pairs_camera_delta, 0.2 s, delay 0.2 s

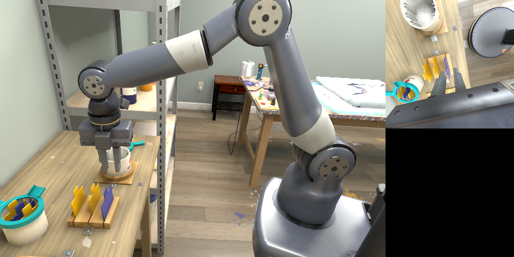R -204 94 618, -5 88 48, 100 2 7, 20. Camera 536, 6 -88 -47

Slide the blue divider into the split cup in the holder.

position x=-19 y=+30 z=-2 rotation rx=-0.3 ry=+2.5 rz=+1.8
